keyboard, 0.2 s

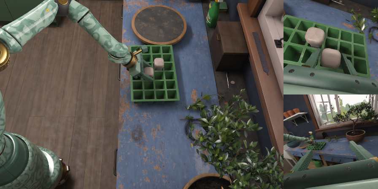R -397 770 183, 91 7 41, 41 2 -91, 110. L 85 1042 748, 70 72 3, 5 0 -100, 60. Camera 1995, 4 85 52, 100 -4 0

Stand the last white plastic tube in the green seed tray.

L> z17
